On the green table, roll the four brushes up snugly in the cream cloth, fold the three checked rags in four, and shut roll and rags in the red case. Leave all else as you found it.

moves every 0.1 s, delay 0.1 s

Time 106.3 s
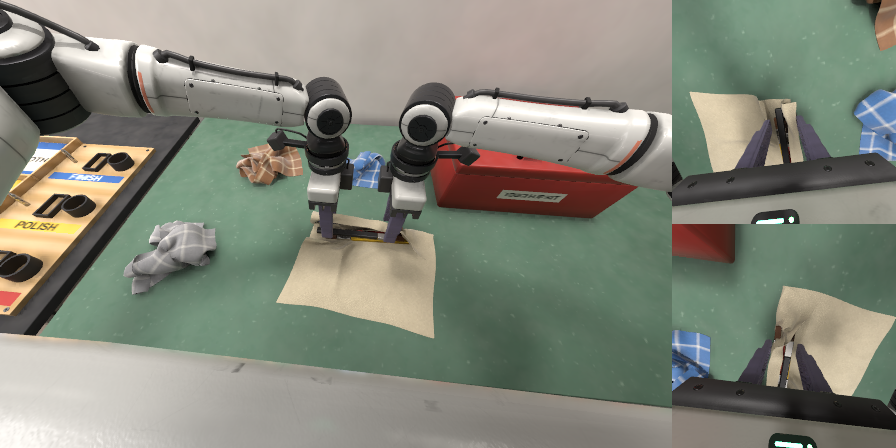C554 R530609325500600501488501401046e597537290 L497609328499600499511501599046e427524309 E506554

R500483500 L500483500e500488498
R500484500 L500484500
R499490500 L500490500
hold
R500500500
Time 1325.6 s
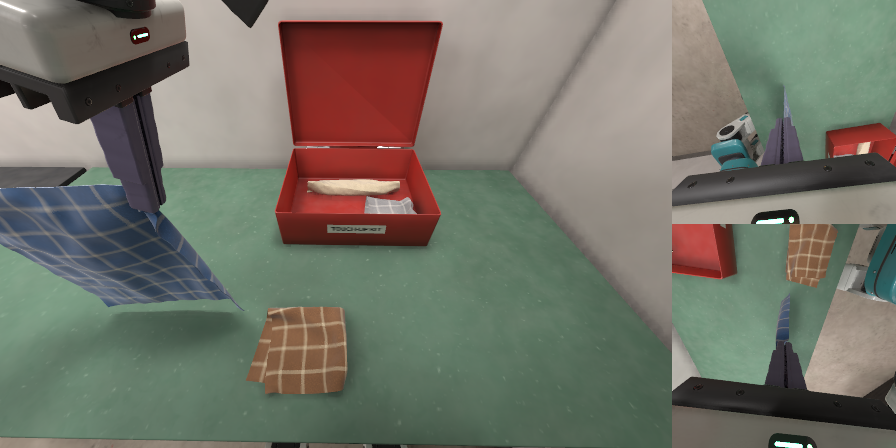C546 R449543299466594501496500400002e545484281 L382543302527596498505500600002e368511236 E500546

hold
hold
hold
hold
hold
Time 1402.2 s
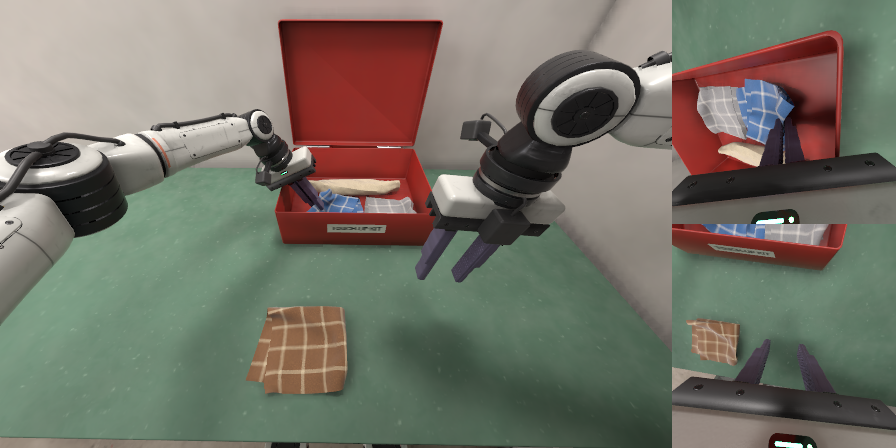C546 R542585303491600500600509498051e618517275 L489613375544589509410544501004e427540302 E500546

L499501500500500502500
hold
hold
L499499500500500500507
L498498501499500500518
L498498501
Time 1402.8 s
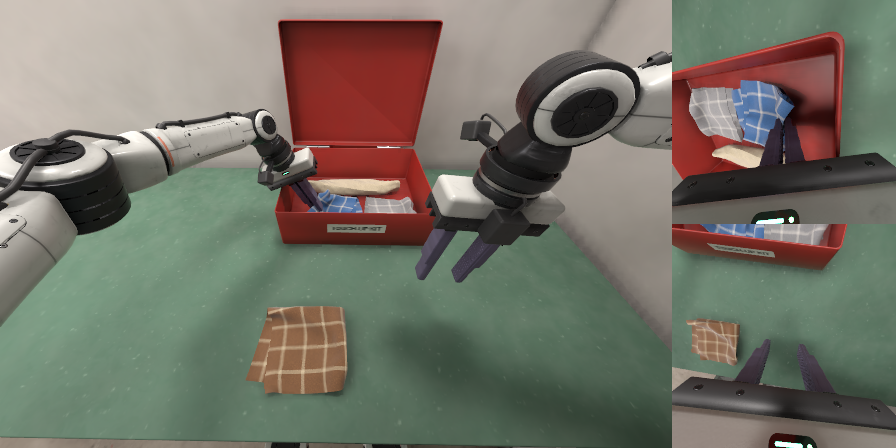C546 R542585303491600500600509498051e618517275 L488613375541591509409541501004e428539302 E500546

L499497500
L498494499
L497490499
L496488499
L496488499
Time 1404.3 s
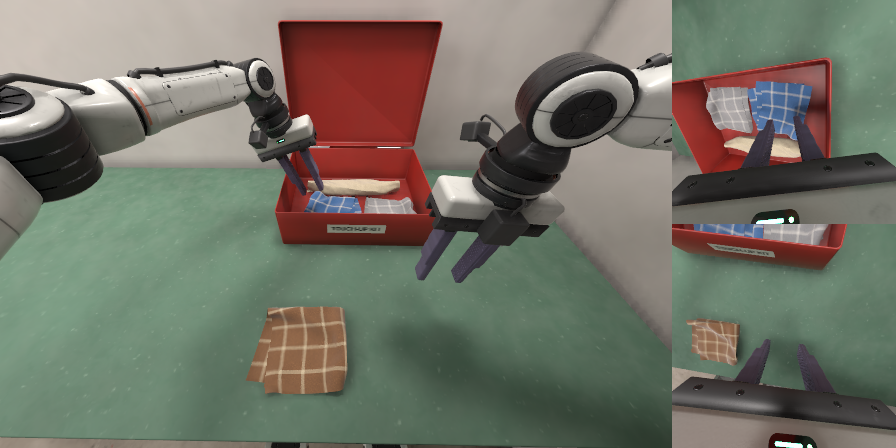C546 R542585303491600500600509498051e618517275 L486594373532595507405532499036e429526301 E500546

L510487492498501508500e521491500
L509487492498501508507e523491500
L510487492498502508500
L509487493499501507500
L505493496
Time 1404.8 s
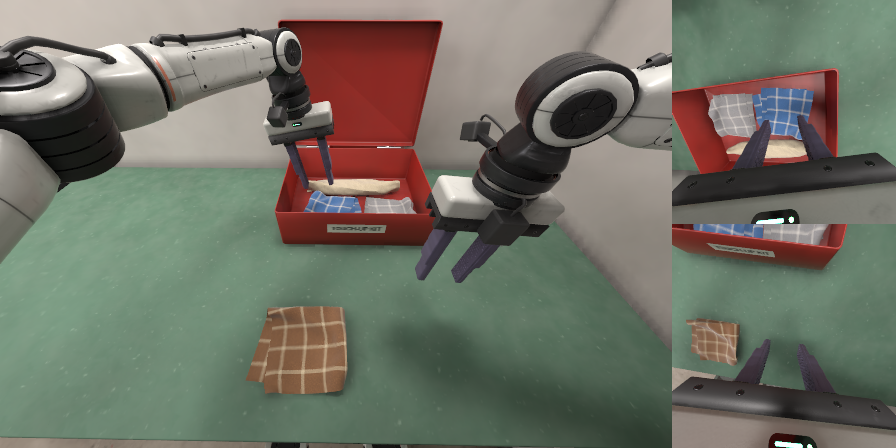C546 R542585303491600500600509498051e618517275 L490586368518598504402518501050e440520301 E500546

L501498499500500501500
hold
hold
L505504495499500502488
L511508489498501504476
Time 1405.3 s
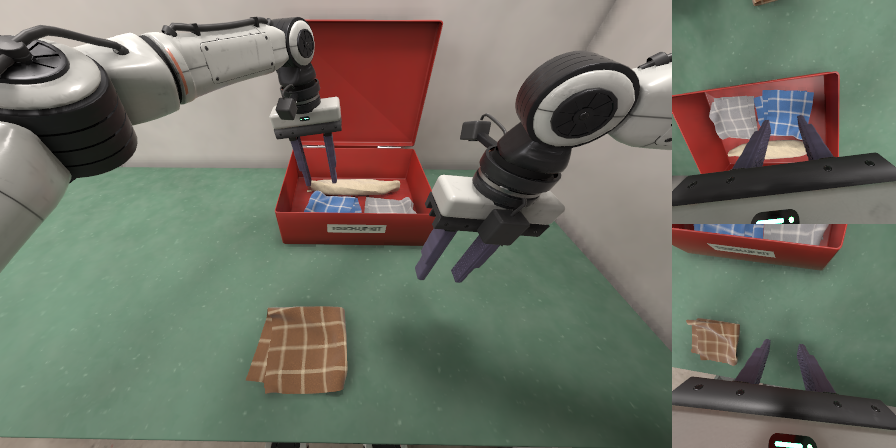C546 R542585303491600500600509498051e618517275 L492584367514599504401514501050e443519301 E500546

L513510487498501505500
L513509487499500505471
L512509487499500505500
L512510488498501504496
L510515490
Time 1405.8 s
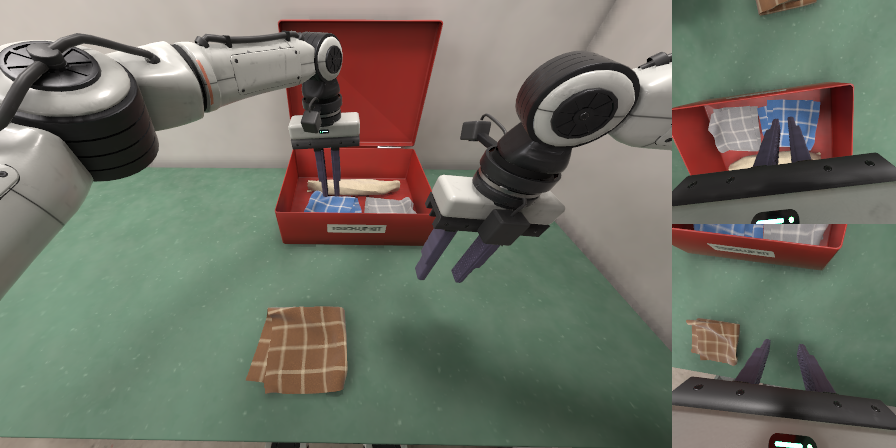C546 R542585303491600500600509498051e618517275 L498589361505600501400505502015e449520301 E500546

L509520492
L507523493
L507523494500500500496e500505500
L508522494
L508522494
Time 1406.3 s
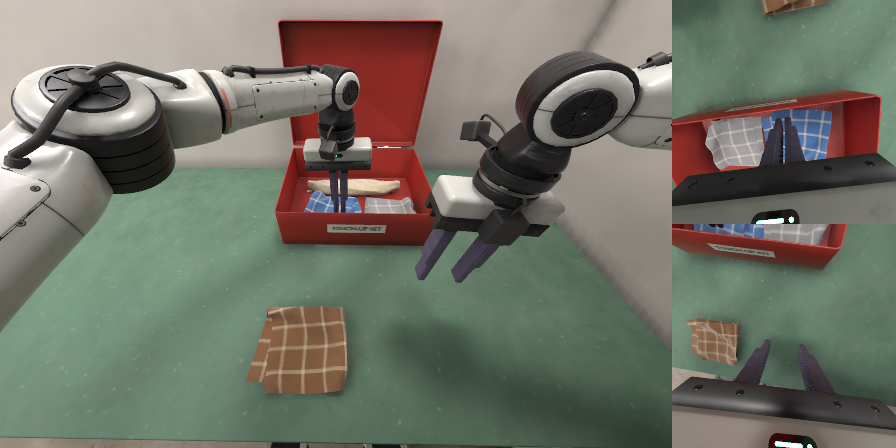C546 R542585303491600500600509498051e618517275 L503599356504600499400504502004e451524301 E500546

L504522495
L501520498
L500519499
L501518499
L501514499
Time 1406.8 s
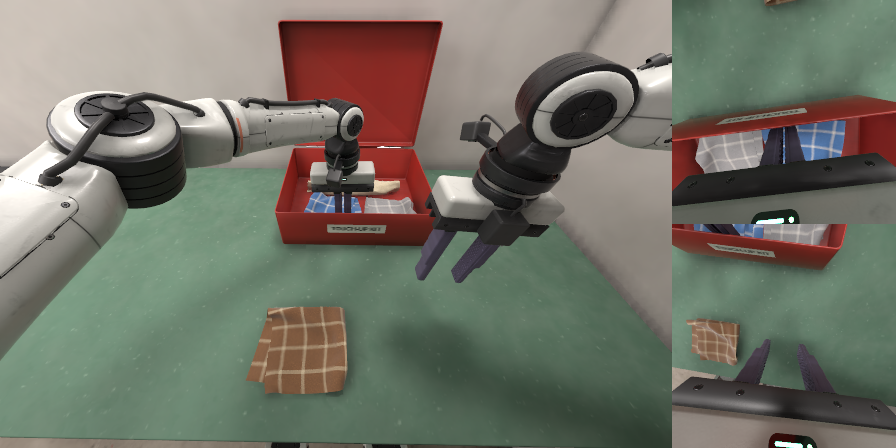C546 R542585303491600500600509498051e618517275 L505611354504600499400504502004e451529302 E500546

L501509500
L500508500
L500507500
L500504500
hold
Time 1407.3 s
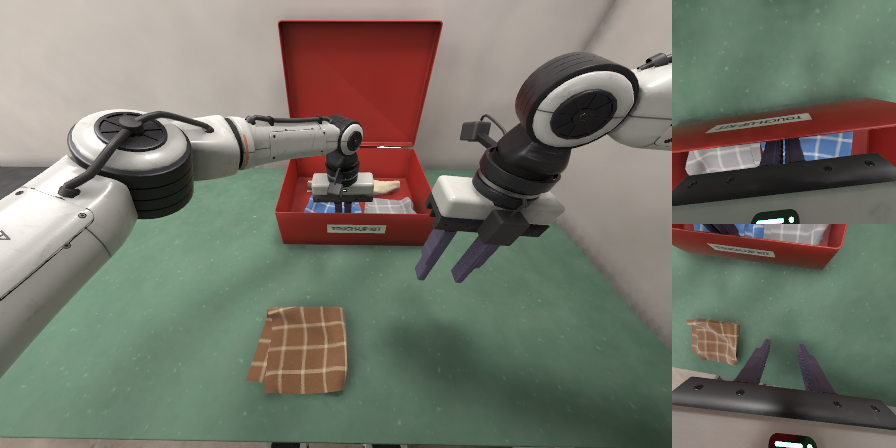C546 R542585303491600500600509498051e618517275 L505617354504600499400504502004e452533302 E500546

L500500500
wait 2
L500501500
L500502500
L500503500
L500503500
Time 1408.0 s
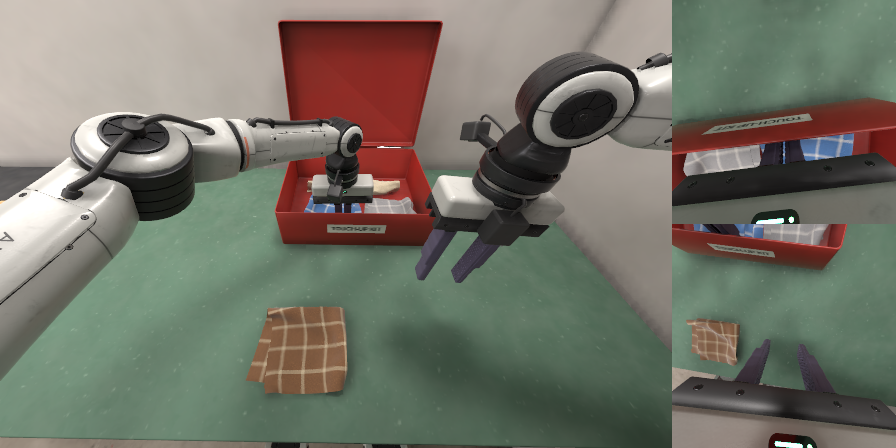C546 R542585303491600500600509498051e618517275 L505618354504600499400504502004e452533302 E500546

L502503500
L503503500
L504503500500500500497
L505503500
L505503499
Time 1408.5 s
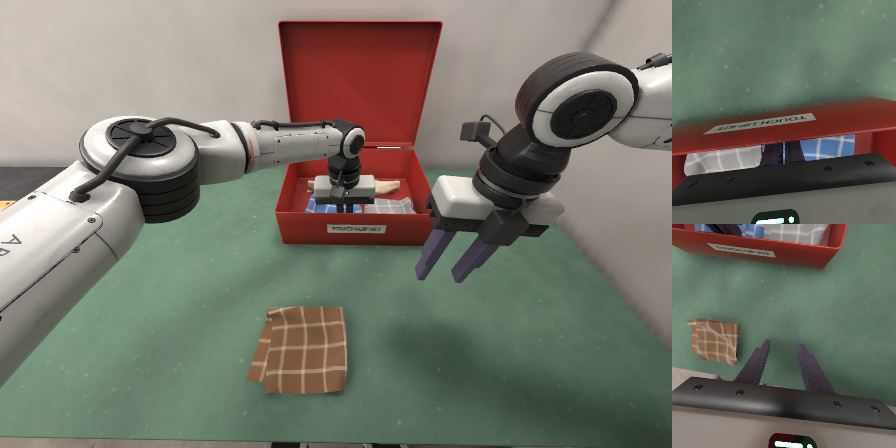C546 R542585303491600500600509498051e618517275 L507618354503600500400503502005e453534302 E500546

L504503499500500500509
L505503499
L505502499
hold
hold
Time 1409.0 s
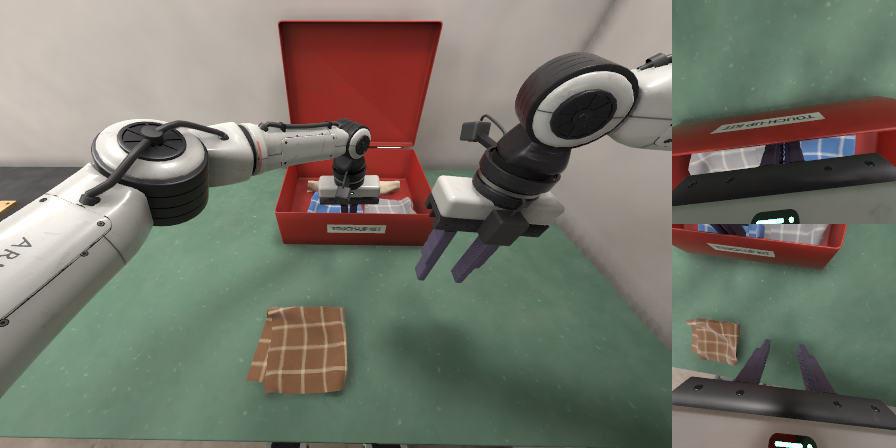C546 R542585303491600500600509498051e618517275 L509618354503600500400503502004e456535302 E500546

hold
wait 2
R501498504 L500493500500500500504
R502495508 L500483501
R502494509501500500500 L500477502500500499500
R501494509 L499477502501500499506
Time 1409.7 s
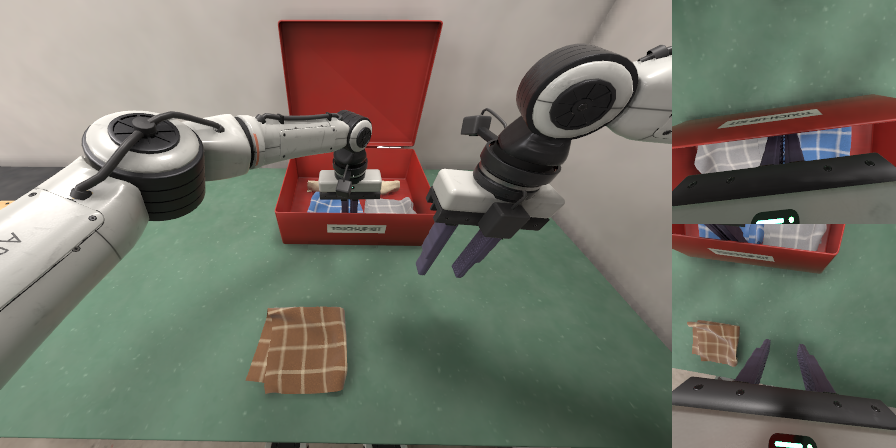C546 R543584306491600500600509498051e618517275 L509613355503600500400503502004e455533301 E500546

R501494509 L496474502501500498500
R502495509 L492472503500500497504
R502495509501500500500 L490471503500500497500e485483500
R502495509 L490472502500500497503e484481498
R502494509 L490472503500500496500
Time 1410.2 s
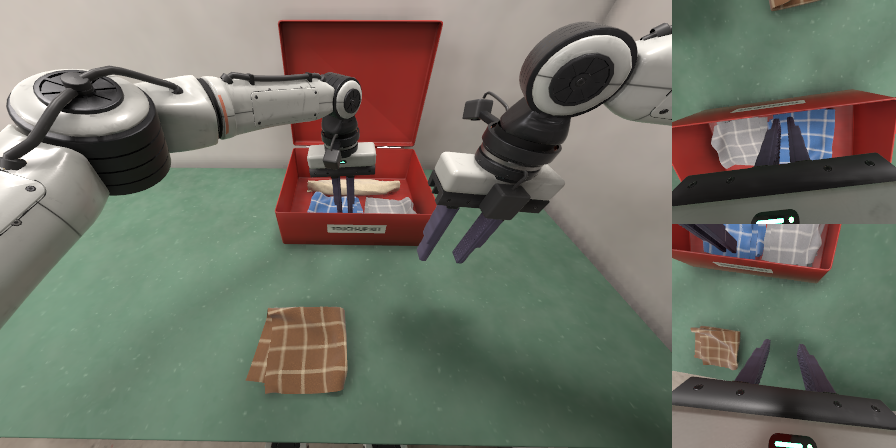C546 R544581311491600502600509498051e617517275 L506599356508600502400508502016e449525302 E500546

R501495510 L489471503500500496504
R498495516501500500500 L489471503500500497500
R495495522502500499500 L488472503501501497500
R493496525 L479478500501501497500
R492496526501500500503e486495511 L468484497502500497505e459486492
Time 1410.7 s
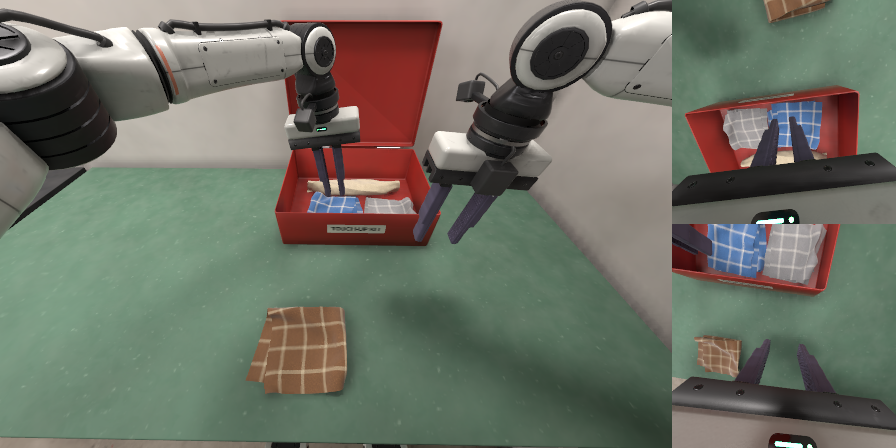C546 R543578319492600503600508498051e614516278 L499583357515599503401514503020e439517300 E500546

R493495525502500500500 L463486496503500496500
R493495525 L463486496503501496500
R493496525502500499500 L463486496503501497500
R493496526502500499500 L463487496503500497505
R493495525 L463486496503500497500e464495483
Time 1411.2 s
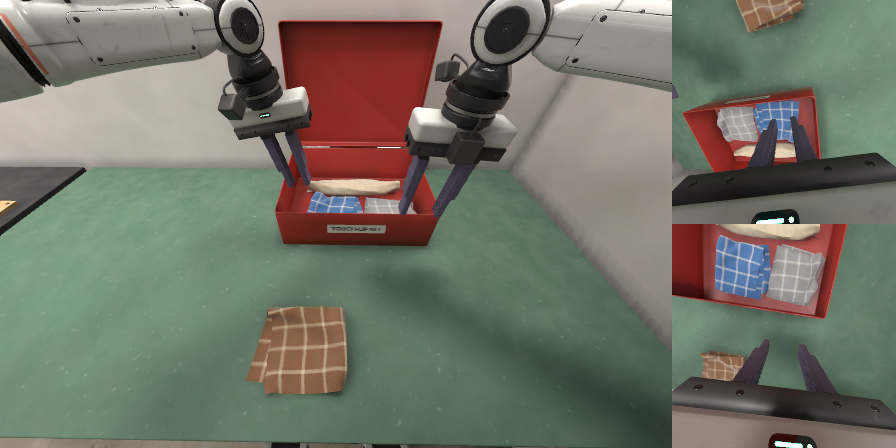C546 R539576333493600505600507499054e605514285 L479575355521597509402521505030e416512294 E500546

R493496525502500500500 L463486496502501497500e467496481
R490502523 L465490495502501498500e470499482
R487508520502500499503 L467494495502501499500
R485510519 L468495495503501500500
R485511519502500499500 L468496495503500500500
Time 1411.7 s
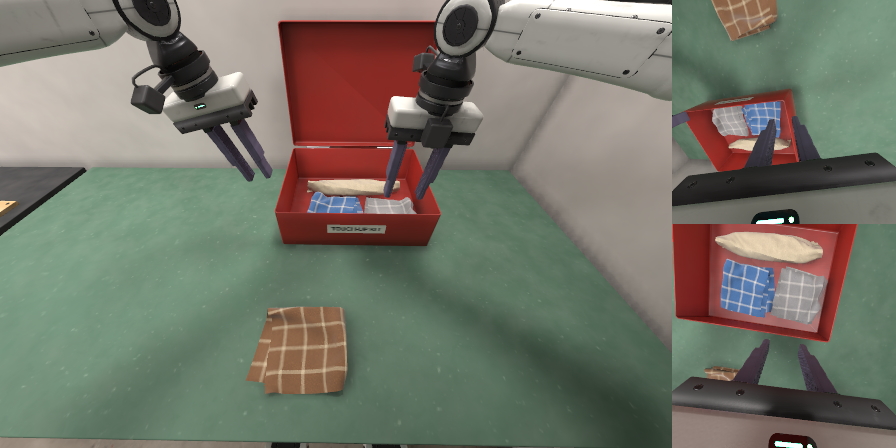C546 R533577346494600507600506499054e596514291 L460570353526596515403525507030e397511285 E500546

R485510519502501499500 L469496495503500499500
R485510519e477502510 L469496494503501499500
R485510519501500499500 L468496494503501500500
R485510519502500499500 L468496495502500500500e483502481
R485510519502500499500 L468495495502500500500
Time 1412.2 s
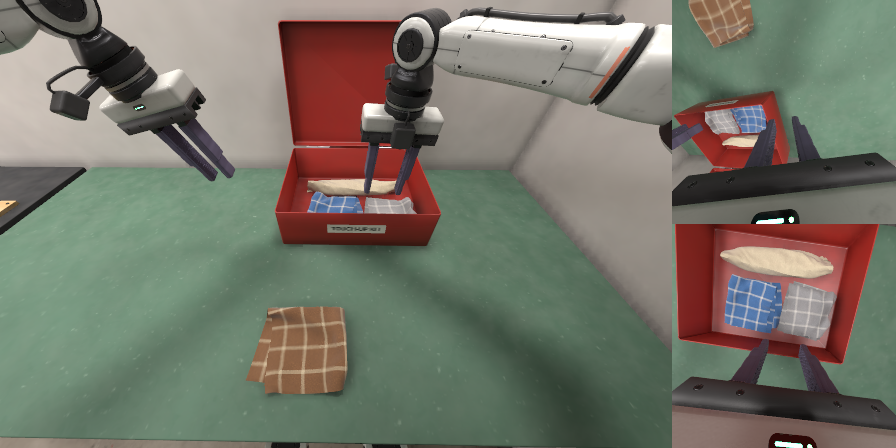C546 R525582356496600509600504498057e583516297 L442567350527594521404525510030e385514274 E500546

R486511518 L470495495503501500500
R488515512 L482498497
R491519506501500499500 L494500499
R494521504
R494521503
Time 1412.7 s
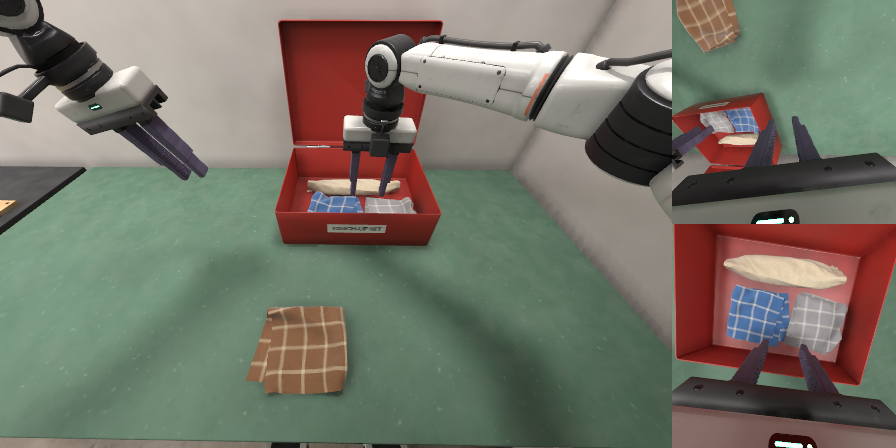C546 R518590363497599510600503499057e572521301 L432566348527593523404525511030e378516267 E500546

R493521503e494508502
R493521503
R493521504
R494520503
R496512502
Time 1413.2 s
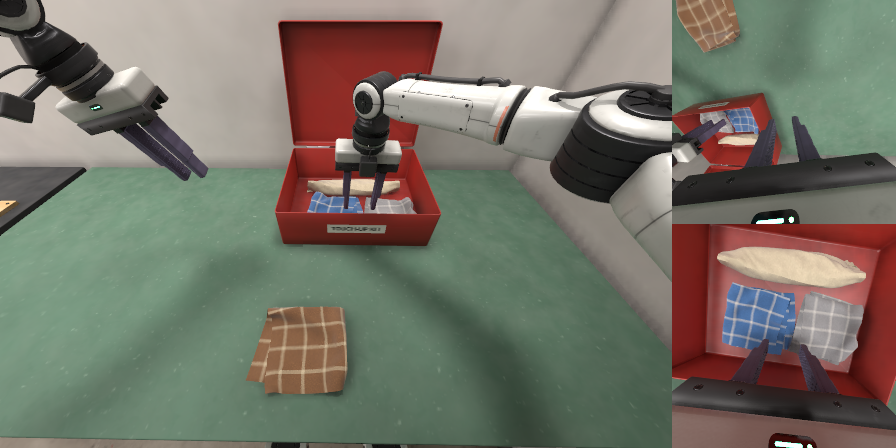C546 R515602365497599510600503498057e568527302 L432566348527593523404525511030e378516267 E500546

hold
hold
hold
R497505503
R494511505501500500500
R493514506502500499500
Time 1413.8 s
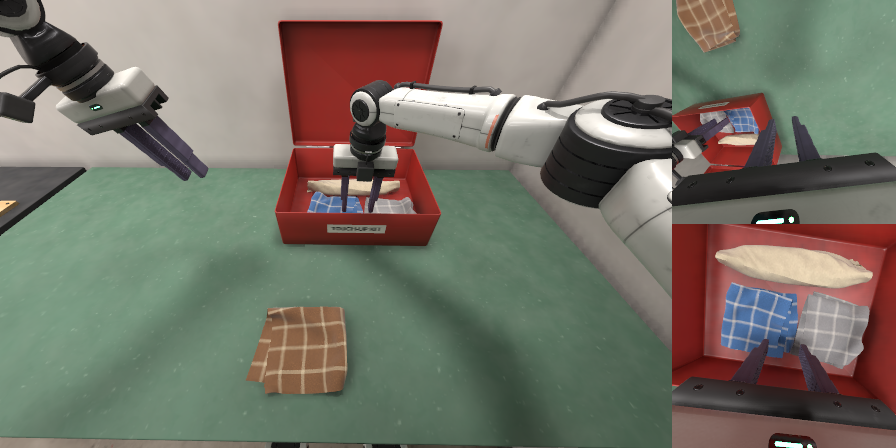C546 R514605365497599511600503498057e566530303 L432566348527593523404525511030e378516267 E500546

R494514506
R494513506502500500500
R494512505
R496511503
R498510502
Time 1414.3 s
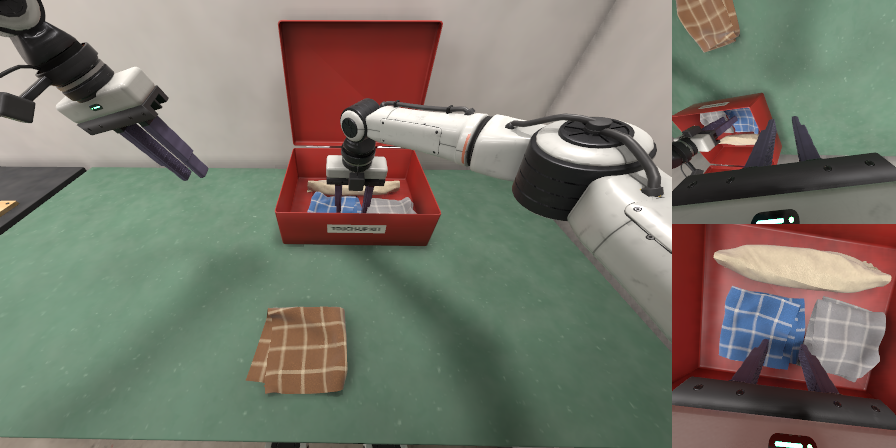C546 R510612368498599513600502499057e561535303 L432566348527593523404525511030e378516267 E500546

R500510500
R500509500
R500505500
R500502500
hold
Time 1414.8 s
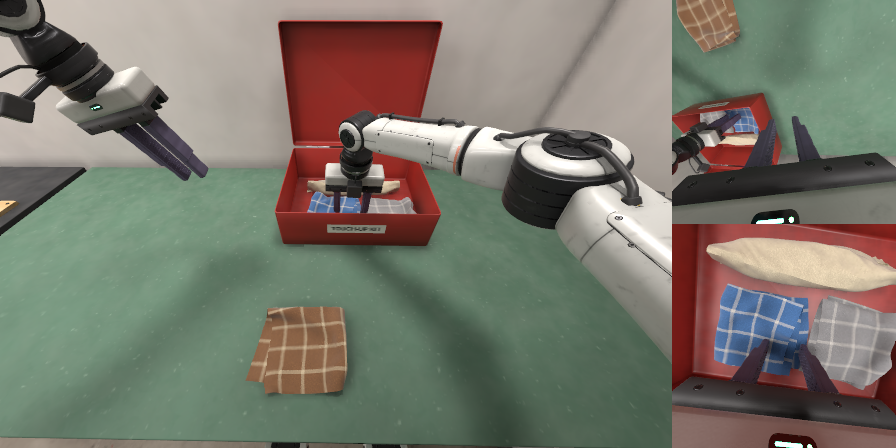C546 R510617369498599514600502499057e559537303 L432566348527593523404525511030e378516267 E500546

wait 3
R500501500
hold
hold
R500500500500500500497
R500501500500500500495
R501501500
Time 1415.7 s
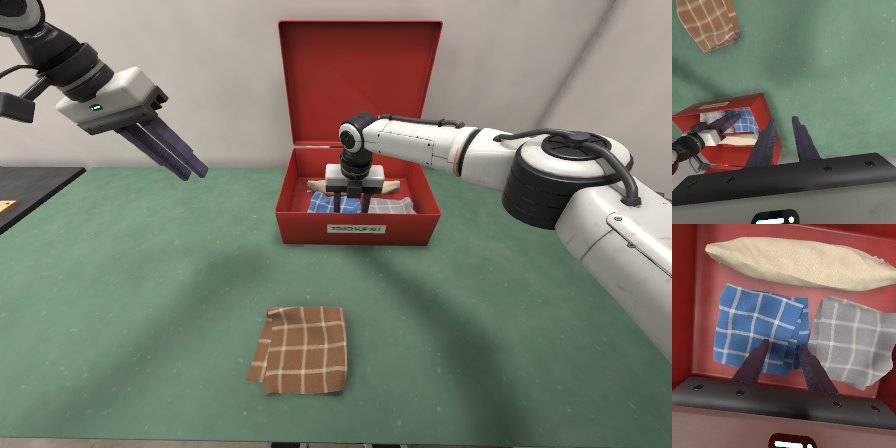C546 R510617369498599514600502499057e560538303 L432566348527593523404525511030e378516267 E500546

R501501500500500500490
R502500500
R502501500
hold
R501501500500500500497
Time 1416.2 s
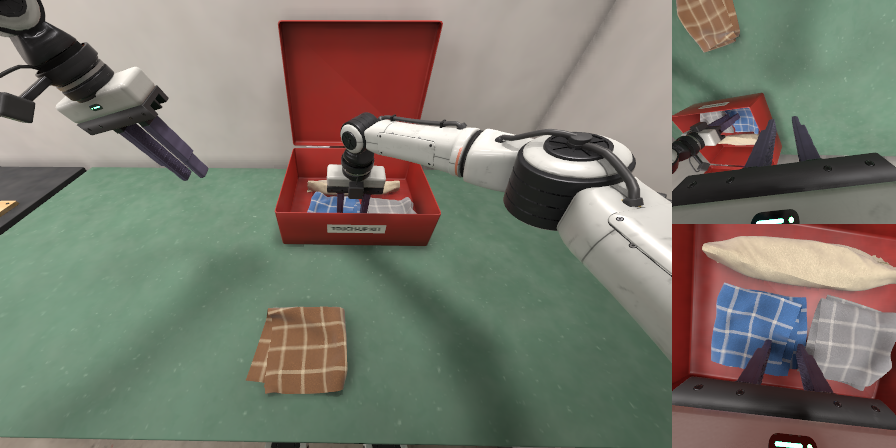C546 R511618369498599514600502499047e560538303 L432566348527593523404525511030e378516267 E500546

R502501500
R502501500500500500497
R501502500
R501502500
hold
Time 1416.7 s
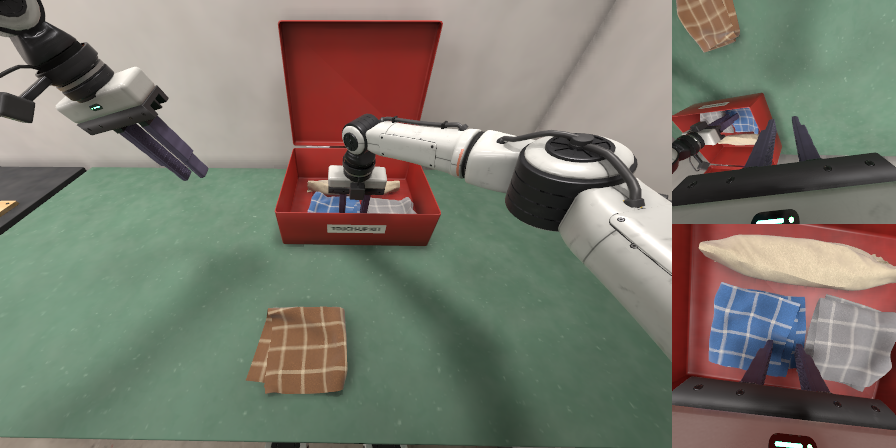C546 R511618369498599514600502499041e561538303 L432566348527593523404525511030e378516267 E500546

hold
hold
R501502500
R501503500
hold
R500504500
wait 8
R501504500500500500497
R502504500
R502504500500500500494
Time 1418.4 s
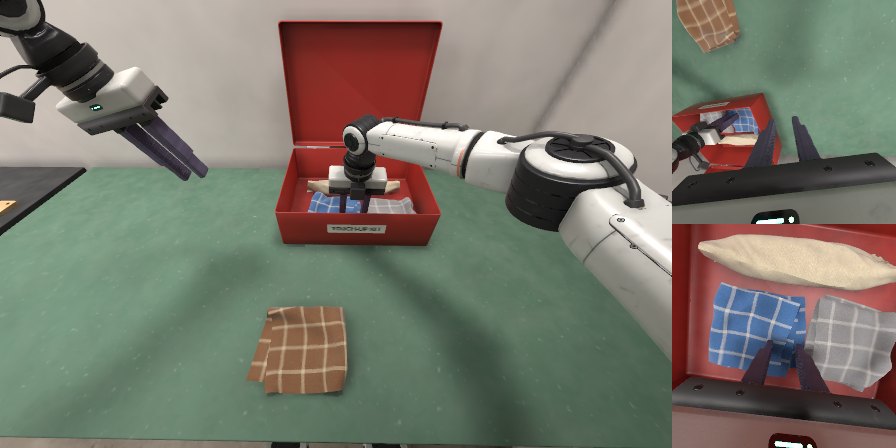C546 R511618369498599514600503498041e561538303 L432566348527593523404525511030e379516267 E500546

R503504500
R502504500500500499497
R503504500
R503504500500500500497
R503504500
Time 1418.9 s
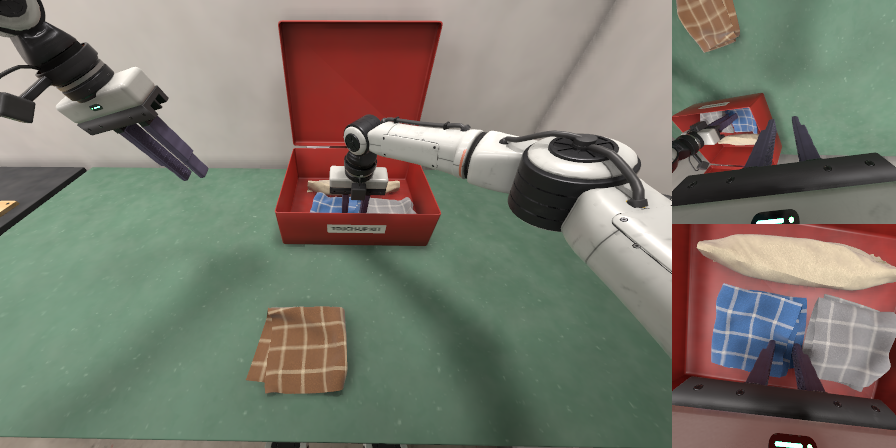C546 R512618369498599514600502499033e562538303 L432566348527593523404525511030e379516267 E500546

R503504500500500500497
hold
R502504500499500499497
R503504500
hold
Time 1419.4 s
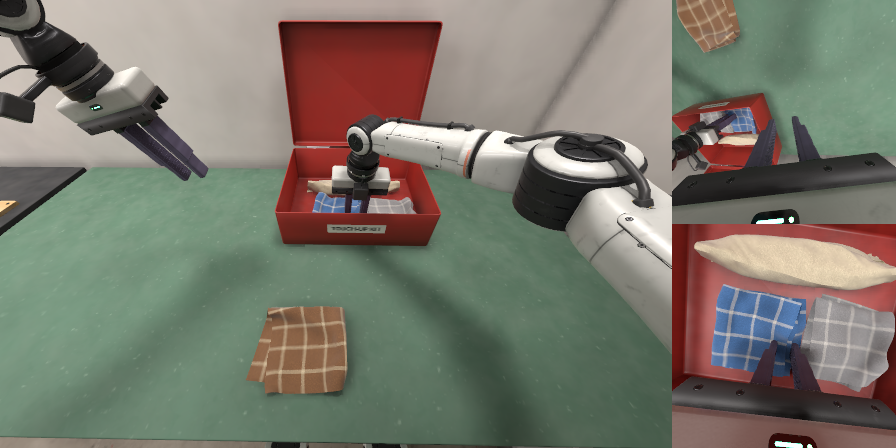C546 R513618369497599514600503499026e563538303 L432566348527593523404525511030e379516267 E500546

hold
hold
R501499500
R501498500
R500496500501500500503
R500492499
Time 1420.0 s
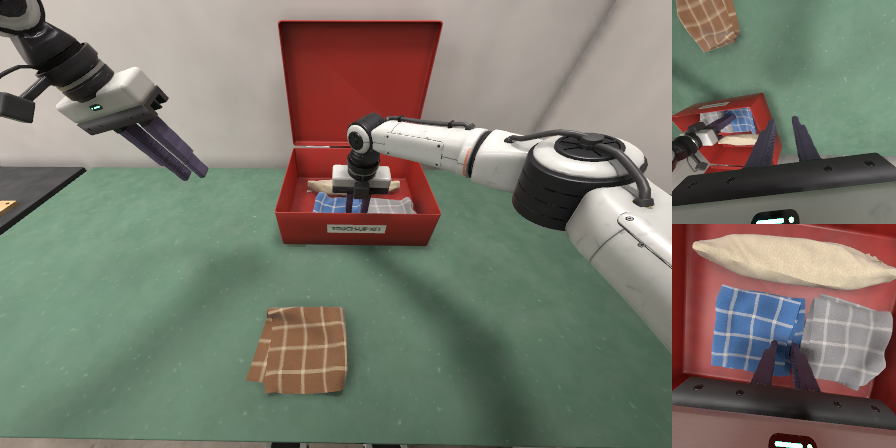C546 R514618369498599513600502499025e563538303 L432566348527593523404525511030e378516267 E500546

R500486498
R500481498500500500505
R500479497
R501478496499500500505
R507477494499500501500
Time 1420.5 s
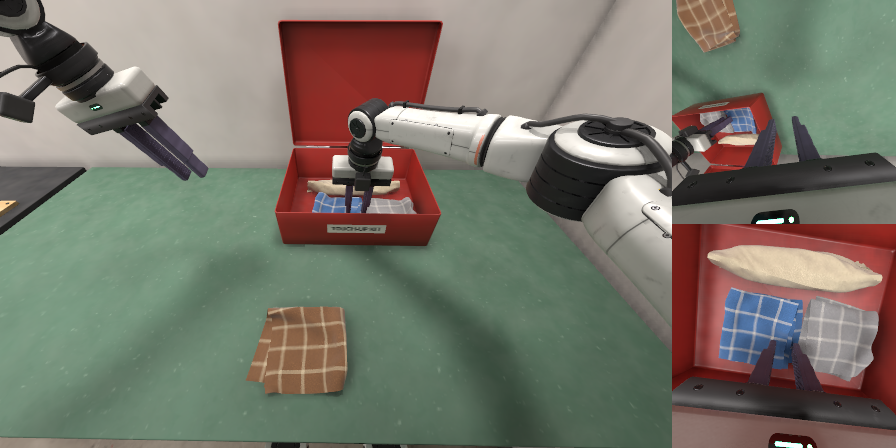C546 R514610368498599515600503499030e566534303 L432566348527593523404525511030e379516267 E500546

R513476493500500503505
R517476492500500504500e529484494
R517476492500499504505
R516475492500499503500
R516475492499500503505 L500500500
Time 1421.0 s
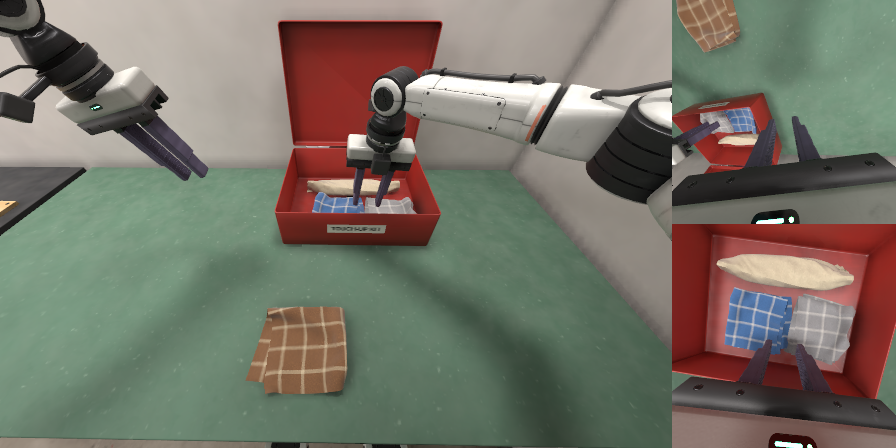C546 R520597364493599515600508499045e578526301 L432566348527593523404525511030e378516267 E500546

R516476492499500504500
R515478492500499504500
R509486495
hold
hold
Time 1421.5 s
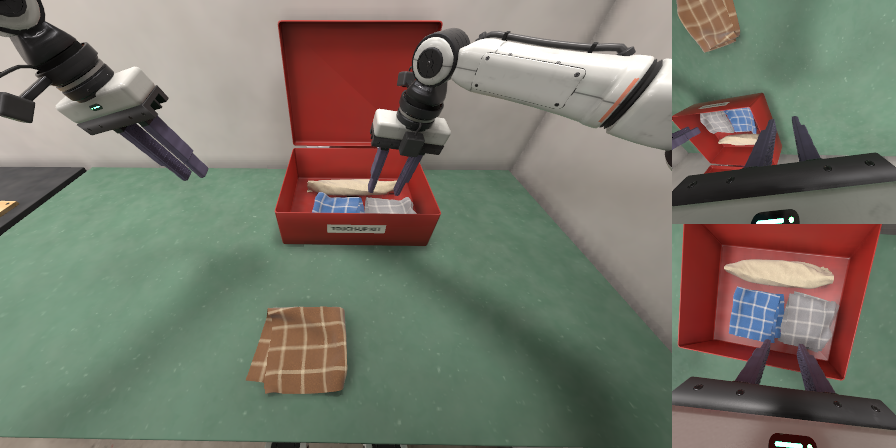C546 R528585360486598515599514500050e589522296 L432566348527593523404525511030e378516267 E500546

hold
R507496496 L506504491499499501504
R513491493 L511509482498499502508
R516488491 L513511479497499503500
R515489491499500500500e513492492 L512511479497499503512
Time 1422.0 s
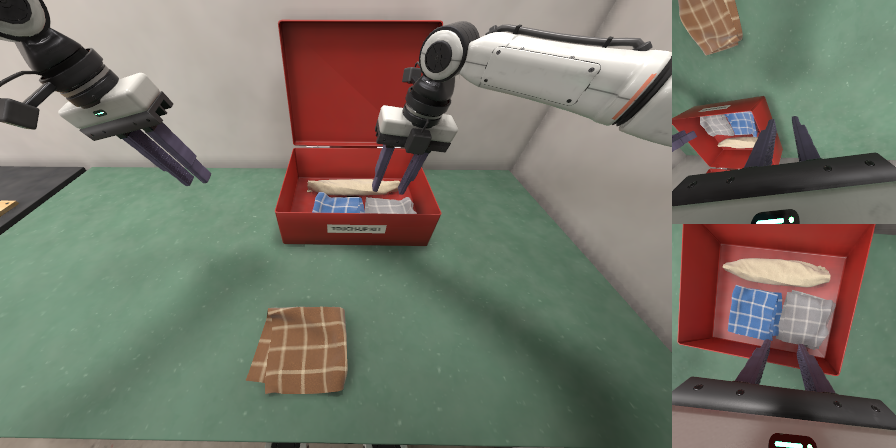C546 R531583359487598515599513500050e592521295 L435568344526594522403524510030e378516266 E500546

R515490492 L512511479496499503500
R515489491 L512511479496499503504
R516489491 L513511479497499503500
R516489492 L513511479497499502504
R515489492 L512511479497499502500
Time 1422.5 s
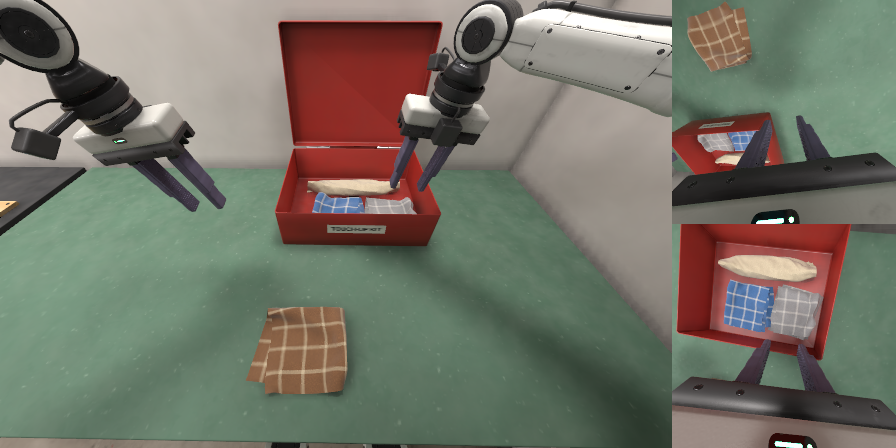C546 R539577354487598514599514500050e600519290 L441574333519597517402518507046e378516266 E500546

R515490491 L513511479497499503504e503495502
R516493489 L514511479497499503500
R518496487500500499497 L516512480497500502503
R518498486 L516514480497500502500
R518499486 L516514479497500502504
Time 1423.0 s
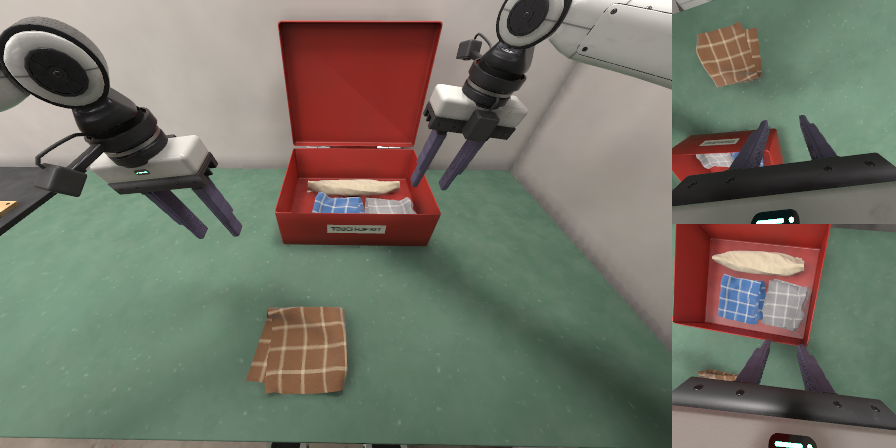C546 R548573348487598514599513500050e608518285 L449580321514598512401514504057e379514268 E500546

R519499486500500499500e516500485 L516513479498500502500
R519498486501500499497e515497484 L516513479498500502504
R518498486 L516513479497500502500
R518498485500501499500 L516513479497500502503
R518498486 L516513480498500502500e512494511
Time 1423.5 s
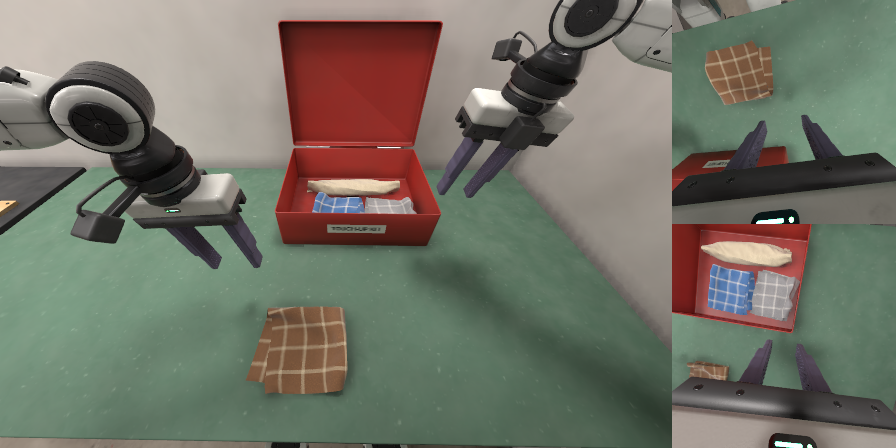C546 R558571341488598516599512500044e617518276 L458588310510599508401510503065e384513273 E500546

R518498486500500499496 L516513480498500502504
R518499486 L516513479497500502500
R517499487501500499500 L515513480497500502500
R511499492 L512513484
L509514487499500501500
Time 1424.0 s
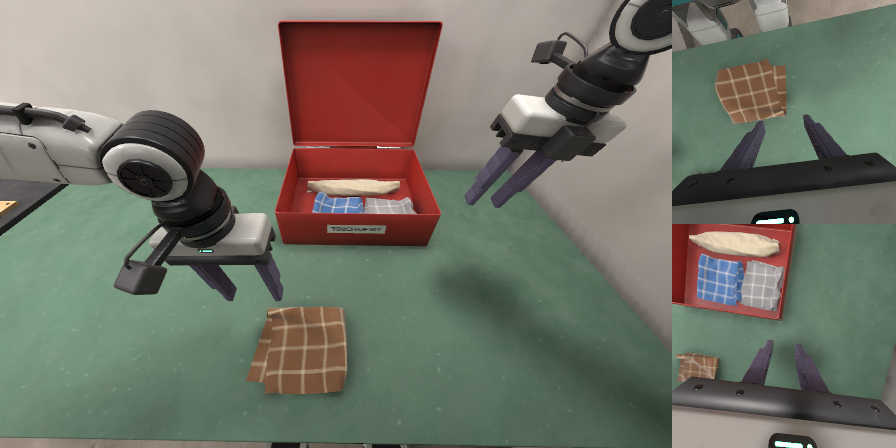C546 R568571333490598517599510500040e624520267 L467595299505600504400505503072e391511280 E500546

L508514490499500501500
L508514490498500501500
L508514489
L508514489499500501500e512501509
L508514490e513501509
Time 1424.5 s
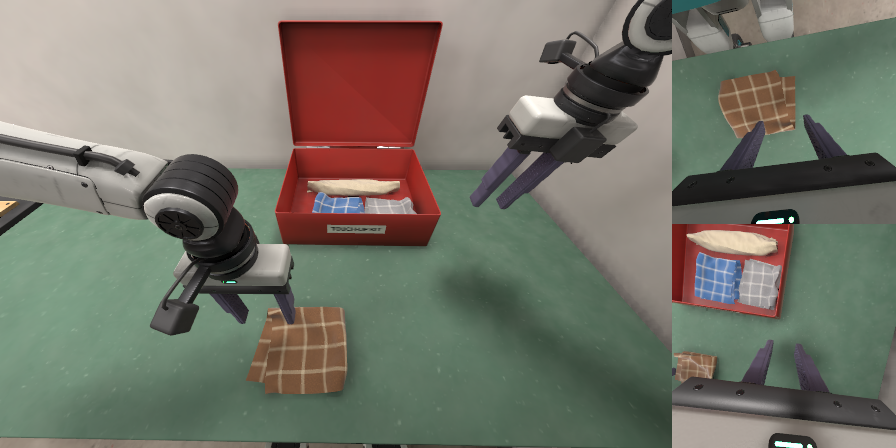C546 R569571332490598517599510500040e625520266 L471603292503600501400503502072e397513285 E500546

L507513491499500501500
L505508494
hold
hold
hold
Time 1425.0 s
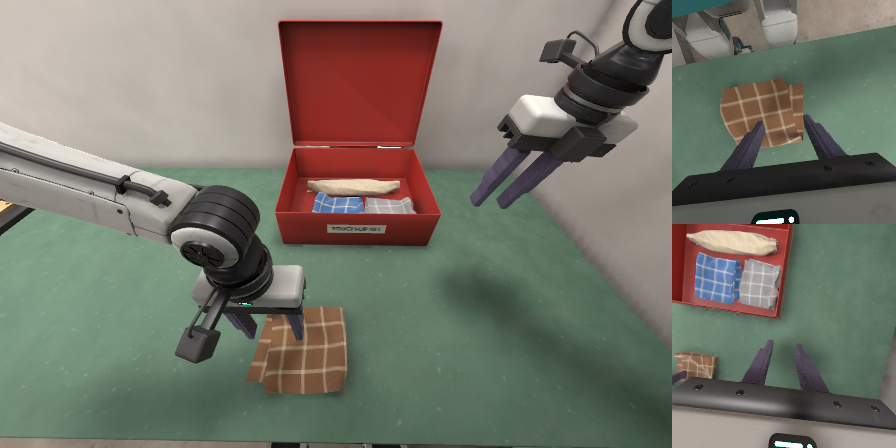C546 R569570332490598517599510500040e625520266 L474608289502600500400502502072e403514289 E500546

L500507499
L500513499
R500500500 L500516499
L500515499500501499500
L500512499
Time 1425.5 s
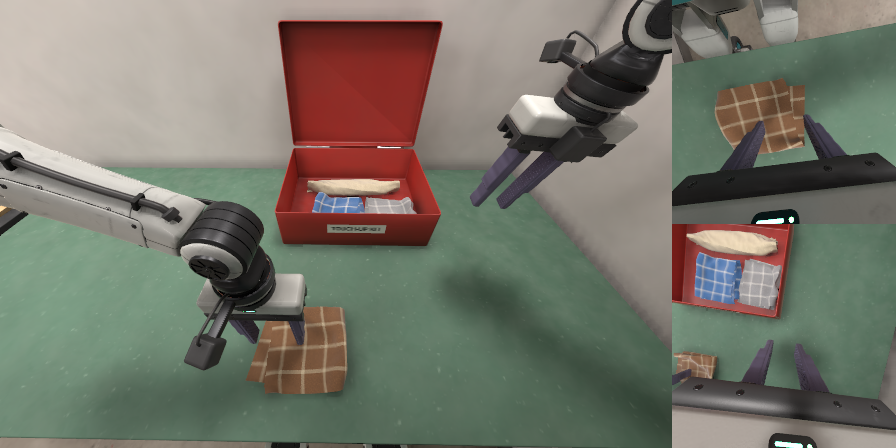C546 R569570332490598517599510500040e625520266 L474613288502600500400502502072e404516291 E500546

L499509500
L500508500
L501507500
L500505500
hold
